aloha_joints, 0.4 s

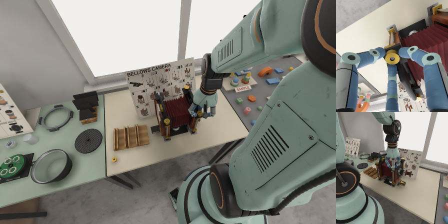R joints 22 -2 138 3 39 -47, 276 -109 256, 1 0 -100, 92 39 0, 29, tips 0 -22 146, 19 11 147, -19 12 146. Torso joints 310. Base. Camera 33 177 771, 50 -26 -83, -46 -89 0
[0.378, -0.030, 2.400, 0.053, 0.682, -0.813, 0.20, 0.000, -0.022, 0.146, 0.019, 0.011, 0.147, -0.019, 0.012, 0.146, 0.310, 0.000, 0.000, 0.000]

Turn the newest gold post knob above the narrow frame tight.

[0.378, -0.029, 2.400, 0.053, 0.682, -0.855, 0.13, 0.000, -0.017, 0.146, 0.015, 0.008, 0.147, -0.015, 0.009, 0.146, 0.310, 0.000, 0.000, 0.000]
